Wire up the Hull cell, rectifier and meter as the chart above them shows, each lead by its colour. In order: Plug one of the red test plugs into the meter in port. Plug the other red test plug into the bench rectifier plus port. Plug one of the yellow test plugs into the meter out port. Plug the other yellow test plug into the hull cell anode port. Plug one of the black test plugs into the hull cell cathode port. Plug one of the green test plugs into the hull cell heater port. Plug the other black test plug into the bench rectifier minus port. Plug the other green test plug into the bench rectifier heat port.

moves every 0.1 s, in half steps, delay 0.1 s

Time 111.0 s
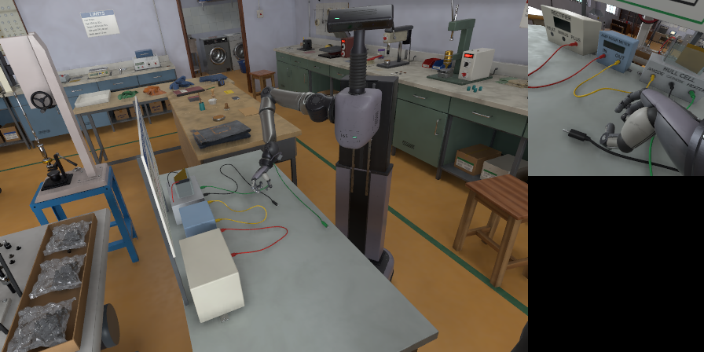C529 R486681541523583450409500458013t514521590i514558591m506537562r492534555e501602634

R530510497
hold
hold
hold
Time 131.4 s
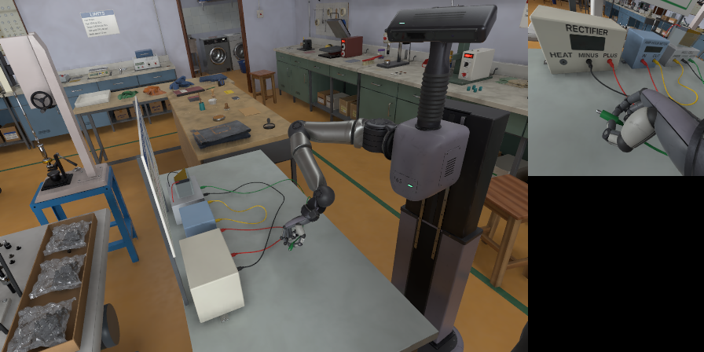C529 R506678447483584448413512547002t515527590i516546591m506538553r492536547e526611530

R409508390497562494500
R405512395495562493500e486528352
R408516406494562495500
R412520422494562495500
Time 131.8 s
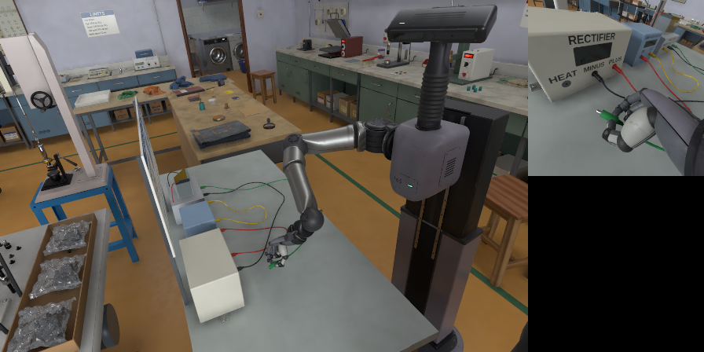C529 R490680430469584455435516574002t515527590i516546591m506538552r492536547e519613504

R426522440494558497500
R440520457494550497500
R459514473496536500500
R477508489498520500500
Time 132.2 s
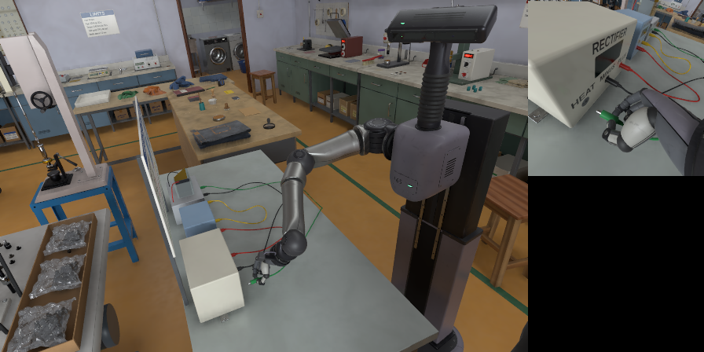C529 R476684419457583465465520591002t515527590i516546591m506538552r492536547e522619481

R490500497
hold
hold
hold
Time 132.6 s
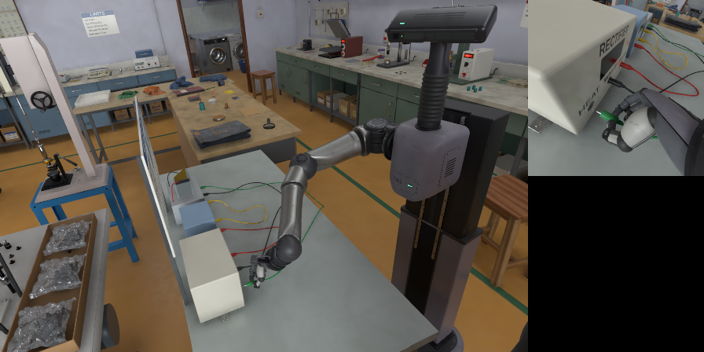C529 R475684419456583466468521593002t515527590i516546591m506538552r492536547e523620479

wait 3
R504498502
hold
hold
R502498500
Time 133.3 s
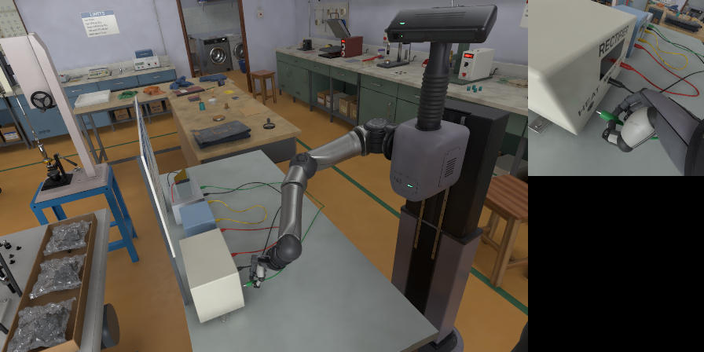C529 R475684419456583466468520592002t515527590i516546591m506538552r492536547e523620479

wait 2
R498498498500500498500
R494498499500502496500
R490498497503502494500
R490498497
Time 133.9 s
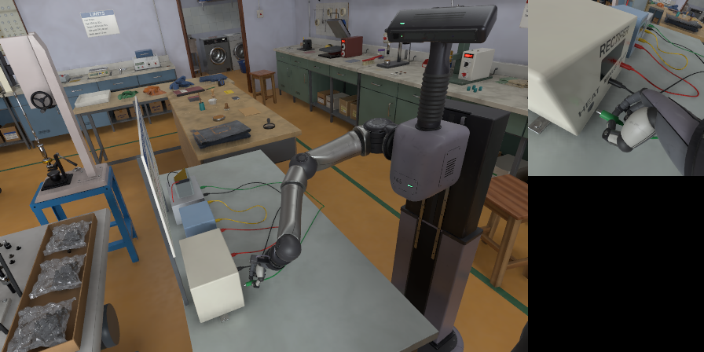C529 R474684419457584466468521593002t515527590i516546591m506538552r492536547e523620479

R490498495
R490498495
R488498495
R488498495
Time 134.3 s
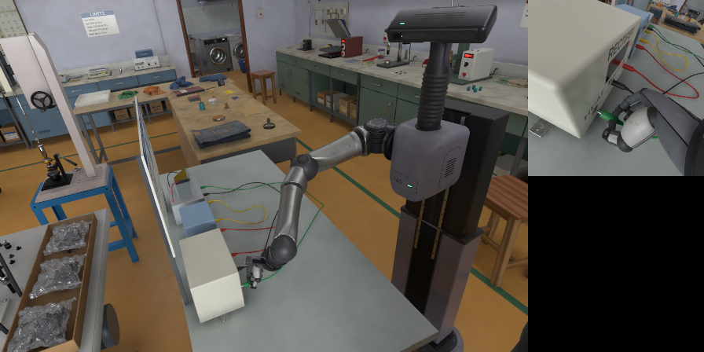C529 R472685419458585468469520593002t515527590i516546591m506538552r492536547e523620477

hold
hold
hold
hold
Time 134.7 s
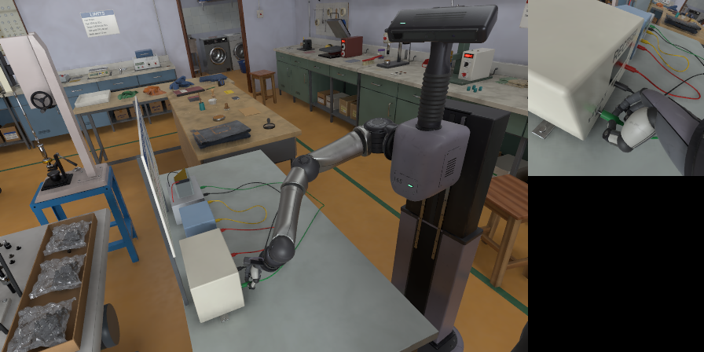C529 R471684418458585468469520593002t514527590i516546591m506538552r492536547e524620476

R496498498t503519490i504483488m500500501
Rt504522486i505481484
R492496495t504523486i505479484
R489496493i505479483
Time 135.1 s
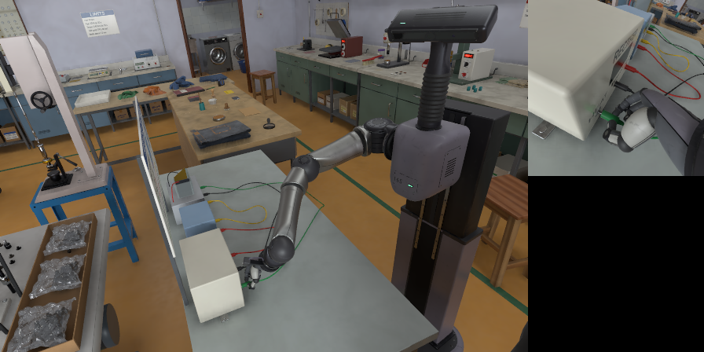C529 R471684418458585468469520593002t514527590i516546592m506537553r492536547e524620476

R485496490m500500499
R485498490
R483498490
R481498488
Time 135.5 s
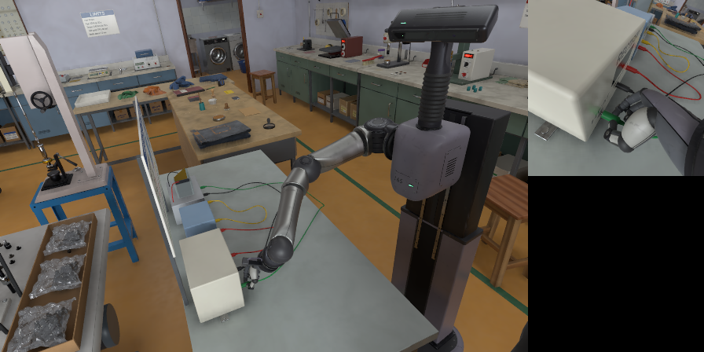C529 R470684418458585468469520593001t513528590i515547592m506538552r492536547e524621474

R481498488
R483498488
R481498488
R479498488
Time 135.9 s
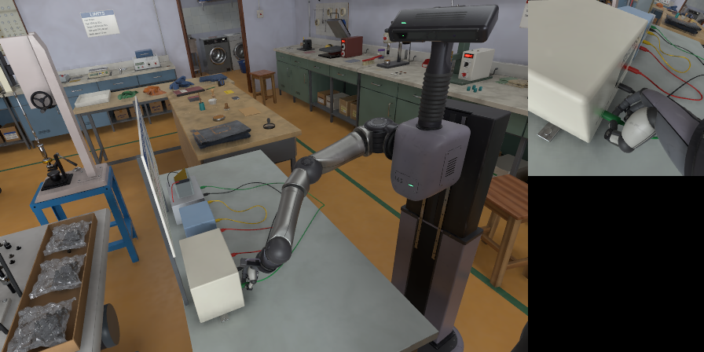C529 R469684417458585468470520593001t512529590i515547592m506537552r492536547e525621473

R498502496500500500500
R500500498
hold
hold
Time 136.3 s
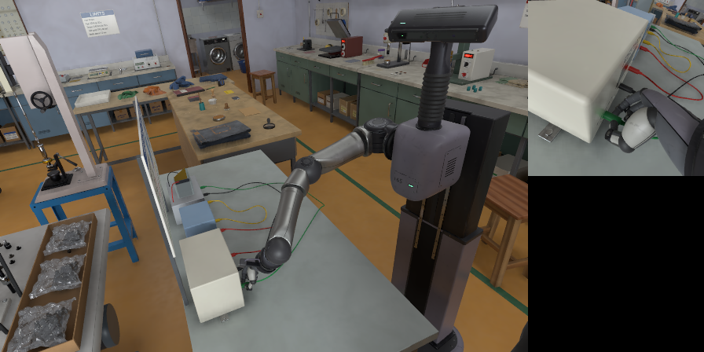C529 R469684417458585468470520593001t511529590i516547592m506537552r492536547e525621473

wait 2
R502496498
R506496501
hold
R506496501t505522485
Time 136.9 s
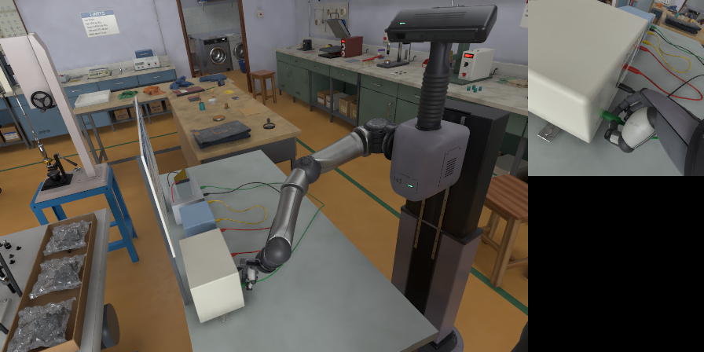C529 R469684417459585468470520593001t512529590i516547592m506537552r492536547e525620473

Rt504519488i504482486
Rt503515492i503485490m500501499r499501499
Rt504513493i503487491
Rt504516491i503485489
Rt502508496i502492495m500500501
Rt499500500i500499500m500499501r501499501
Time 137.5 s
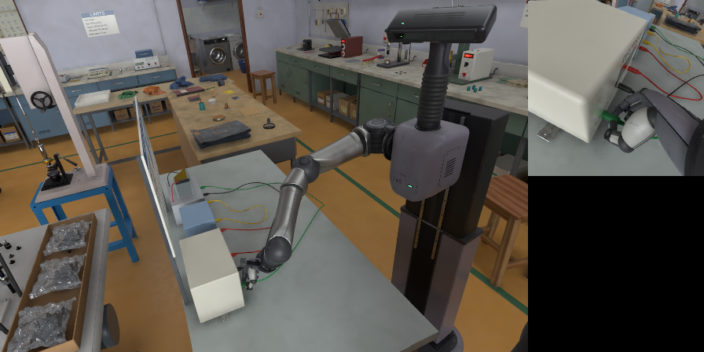C529 R469684417459585468470520593002t512528590i515547592m506538551r491537546e524620474

R506496501t499499500i499501500
R508494501t500497500i499502500
R512490503t500497499i499503499
R517482508t500492501i499509499m500500502r500499502
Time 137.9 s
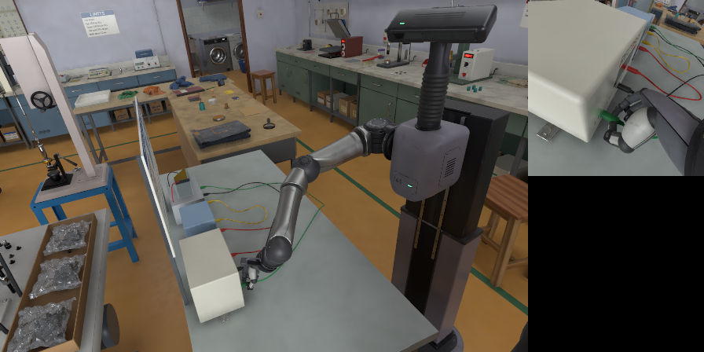C529 R470684418459585468470520593004t512526590i515549593m506538552r492536547e524620474

R531470515t500487501i498518498m500500505r500499504
R548460523r500499504
R569448530t501493500i499509499m500500505r500499505
R590438538m499500505r500499504
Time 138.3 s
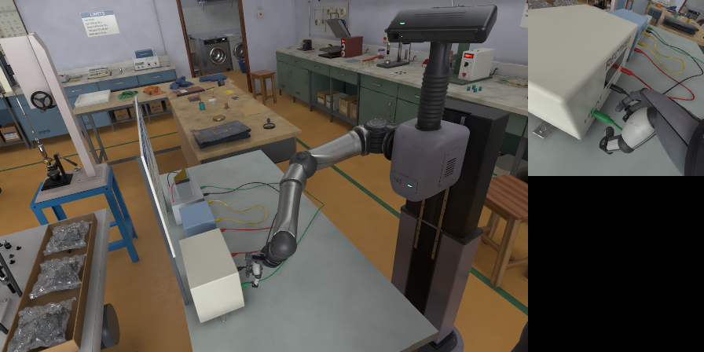C529 R474680420458585468469520593023t512515591i514564592m506537556r492535550e522617479

R598432539r500499504
R597432537500500500500m500499503
R585442531
R568454523e495470526
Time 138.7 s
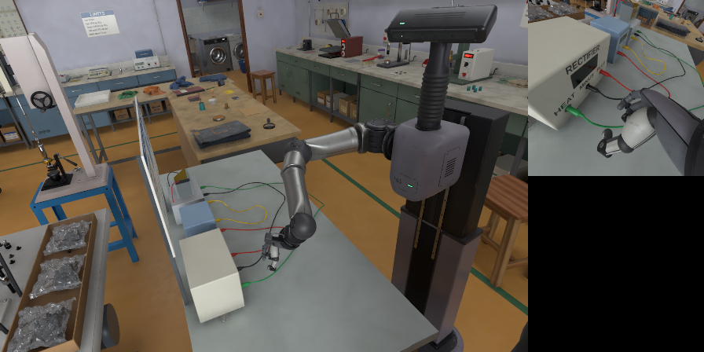C529 R490669426458585467469521593026t513513591i513566591m505537561r492534555e519610490

R549468515m500500501
R527482509
hold
hold
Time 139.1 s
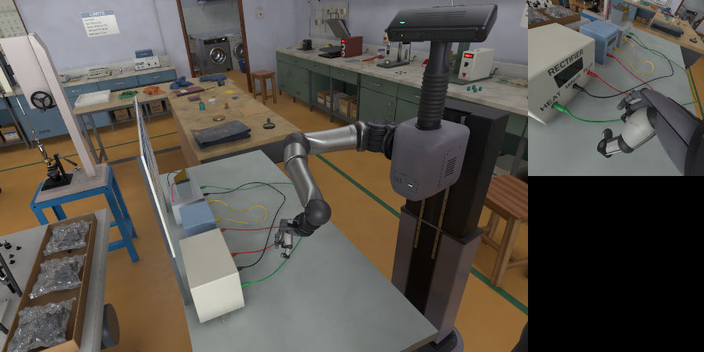C529 R498664429458585467469521593026t513513591i513566591m505536562r492534555e519607492

hold
hold
hold
hold
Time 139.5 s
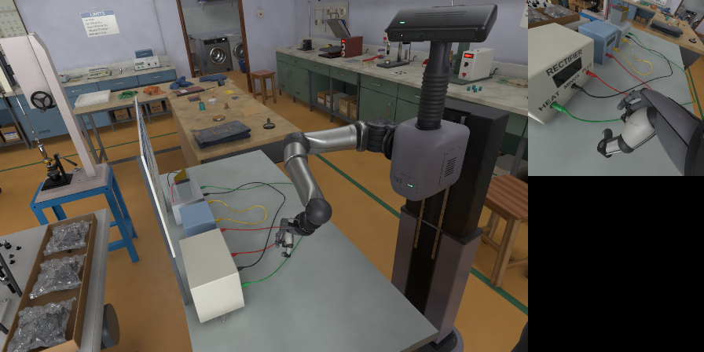C529 R498664429458585468469520593026t513513591i513566591m505537563r492534555e519607492

hold
hold
hold
hold
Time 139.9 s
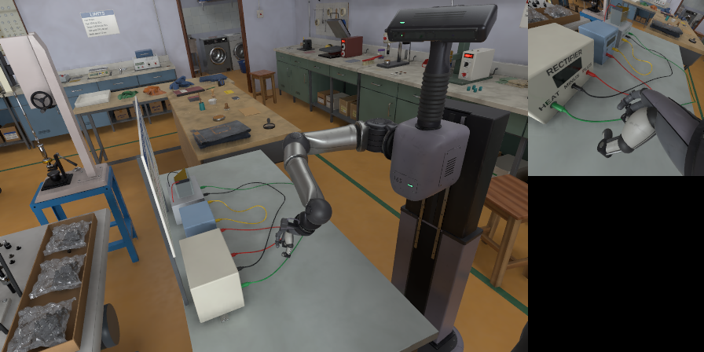C529 R498664429458585468469520593026t513513591i513566591m505537563r492534555e519607492

done
